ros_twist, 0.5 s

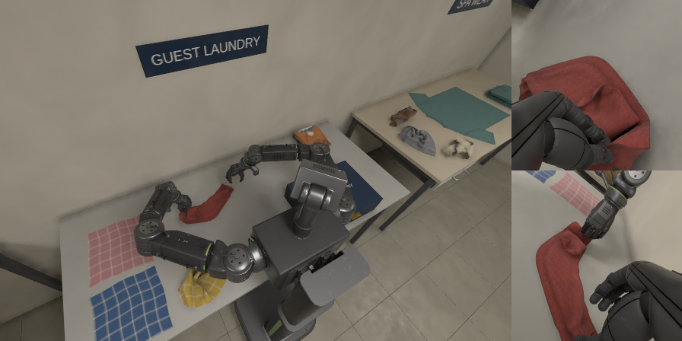R 518 11 151, 0 0 -100, 34 94 0, 37, tips 13 15 105, 18 64 105, 3 64 105, -11 65 102, -23 66 92. L 536 303 48, 13 29 -95, 20 93 31, 0, tips 13 -32 105, 18 -43 106, 3 -43 106, -11 -38 102, -23 -39 91. Base. Camera -147 306 1116, 54 -34 -77, -48 -88 5

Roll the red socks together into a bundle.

right_twist: {linear: {x: 0.000, y: -0.001, z: 0.000}, angular: {x: 0.00, y: 0.00, z: 0.00}}
right_gripper: {position: 0.037}
right_thumb: {thumb_x: 0.000, thumb_y: 0.000, thumb_z: 0.000}
right_index: {index_x: 0.000, index_y: 0.000, index_z: 0.000}
right_middle: {middle_x: 0.000, middle_y: 0.000, middle_z: 0.000}
right_ring: {ring_x: 0.000, ring_y: 0.000, ring_z: 0.000}
right_little: {little_x: 0.000, little_y: 0.000, little_z: 0.000}
left_twist: {linear: {x: -0.023, y: -0.078, z: -0.005}, angular: {x: 0.54, y: -0.15, z: -0.21}}
left_gripper: {position: 0.000}
left_thumb: {thumb_x: 0.000, thumb_y: 0.000, thumb_z: 0.000}
left_index: {index_x: 0.000, index_y: 0.000, index_z: 0.000}
left_middle: {middle_x: 0.000, middle_y: 0.000, middle_z: 0.000}
left_ring: {ring_x: 0.000, ring_y: 0.000, ring_z: 0.000}
left_little: {little_x: 0.000, little_y: 0.000, little_z: 0.000}
cmd_vel: {linear: {x: 0.000, y: 0.000}, angular: {z: 0.000}}
